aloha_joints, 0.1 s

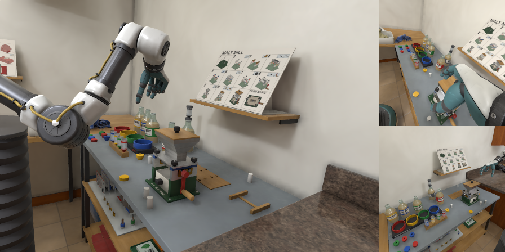R joints 48 38 103 85 -106 4, 492 -262 380, -13 35 -93, 76 63 13, 78, tips 15 0 125, 23 94 126, 6 93 126, -10 40 66, -21 39 60. Torso joints 418. Base. Camera 142 -1021 471, 57 79 -22, 82 -57 8
[0.840, 0.666, 1.800, 1.477, -1.852, 0.063, 0.81, 0.015, 0.000, 0.125, 0.023, 0.094, 0.126, 0.006, 0.093, 0.126, -0.010, 0.040, 0.066, -0.021, 0.039, 0.060, 0.418, 0.000, 0.000, 0.000]

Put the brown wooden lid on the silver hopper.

done
